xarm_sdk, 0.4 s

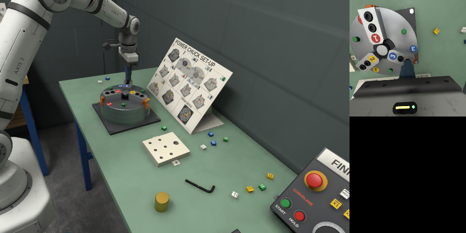R 598 274 1001, 0 0 -100, 14 99 0, 0. Base. Camera 146 -556 1474, 55 60 -58, 79 -61 12
arm.set_servo_cartesian([598.0, 273.6, 1001.1, 179.9, 0.3, 172.1])
arm.set_gripper_position(0)
base.move(0.0, 0.0, 0.0)

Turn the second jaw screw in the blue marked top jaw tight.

arm.set_servo_cartesian([598.2, 273.3, 989.7, 179.9, 0.2, 187.8])
arm.set_gripper_position(3)
base.move(-0.1, 0.0, 0.0)
